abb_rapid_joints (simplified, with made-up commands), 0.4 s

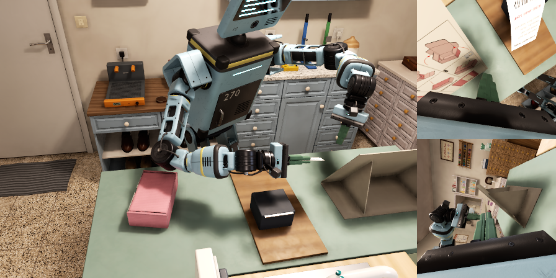R joints 56 44 -34 99 110 -32 15, 589 -156 222, 53 84 -5, 33 -26 -91, 0. L joints 122 12 -101 61 114 -77 -30, 598 34 223, 5 -25 -97, -97 -23 1, 0. Torso joints 476. Base. Camera 1012 -928 870, -63 52 -57, 62 78 2
T_ROB_R: MoveAbsJ [55.7,43.8,-34.2,99.2,110.4,-32.0,15.4], v10, fine, tool0;
T_ROB_R: g_MoveTo 0.2;
T_ROB_L: MoveAbsJ [121.6,12.2,-100.9,61.1,113.9,-77.4,-29.8], v10, fine, tool0;
T_ROB_L: g_MoveTo 0.0;
Set_torso [475.8];
Set_base [0.0,0.0,0.0];

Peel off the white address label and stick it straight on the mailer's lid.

T_ROB_R: MoveAbsJ [57.8,45.1,-40.1,103.4,101.0,-24.1,26.2], v60, fine, tool0;
T_ROB_R: g_MoveTo 1.1;
T_ROB_L: MoveAbsJ [121.6,12.4,-100.9,61.3,113.8,-77.3,-29.8], v10, fine, tool0;
Set_base [-0.1,0.0,0.0];
